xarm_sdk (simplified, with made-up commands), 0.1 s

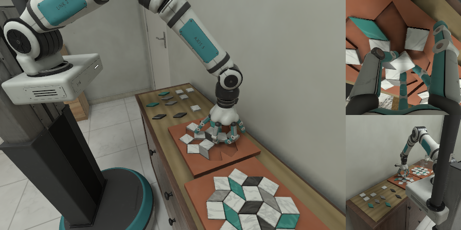R 674 -112 858, 0 0 -100, -10 -99 0, 47, tips 0 -32 147, 95 -31 143, 18 26 147, -19 25 147, -94 -30 143. Base. Camera 486 -600 1315, 0 82 -57, 100 -4 -6
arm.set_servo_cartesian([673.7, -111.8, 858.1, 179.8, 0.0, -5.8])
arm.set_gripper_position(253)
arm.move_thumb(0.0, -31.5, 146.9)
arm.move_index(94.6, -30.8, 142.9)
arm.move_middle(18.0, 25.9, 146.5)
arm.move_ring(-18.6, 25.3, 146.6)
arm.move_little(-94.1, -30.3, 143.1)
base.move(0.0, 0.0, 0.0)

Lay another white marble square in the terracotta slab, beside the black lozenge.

arm.set_servo_cartesian([672.5, -112.1, 855.1, 179.6, 1.0, -5.1])
arm.set_gripper_position(172)
arm.move_thumb(0.0, -25.0, 144.9)
arm.move_index(95.6, -30.8, 141.9)
arm.move_middle(18.0, 20.9, 145.5)
arm.move_ring(-18.6, 19.8, 145.6)
arm.move_little(-94.6, -30.8, 142.1)
base.move(0.0, -0.1, 0.0)
